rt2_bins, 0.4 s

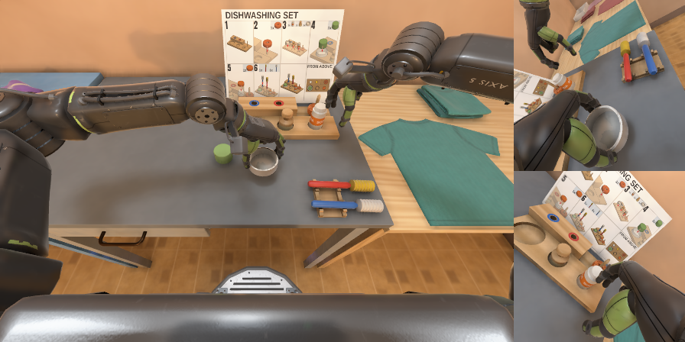R 535 -226 973, 0 0 -100, 99 14 0, 66, tips 15 6 125, 23 87 125, 6 87 125, -10 40 66, -21 39 60. L 411 -16 921, -1 0 -100, -42 91 0, 72, tips 15 -3 125, 24 -91 125, 6 -90 125, -10 -42 56, -22 -42 51. Base. Head 0 54. Camera 95 -1 1309, 58 0 -82, 0 -100 0

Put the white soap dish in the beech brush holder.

0 128 128 128 128 128 128 78 128 128 128 128 128 128 128 128 128 128 128 128 128 128 128 167 132 129 128 128 128 103 128 128 128 128 128 128 128 128 128 128 128 128 128 128 128 128 128 128 128 128
